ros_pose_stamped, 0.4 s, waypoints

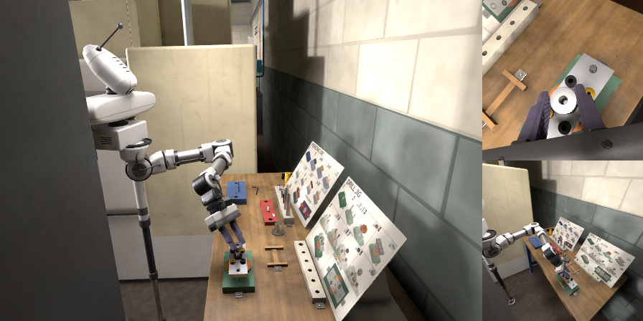R 738 -233 117, 57 -26 -78, -42 -91 0, 31. Camera 1011 -1083 699, -27 91 -32, 96 28 -3
pose: {position: {x: 0.7383, y: -0.2325, z: 0.1166}, orientation: {x: 0.921, y: -0.203, z: 0.324, w: 0.070}}
gripper: {position: 0.0314}

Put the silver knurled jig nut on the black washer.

pose: {position: {x: 0.7377, y: -0.2322, z: 0.1127}, orientation: {x: 0.920, y: -0.203, z: 0.327, w: 0.071}}
gripper: {position: 0.0002}
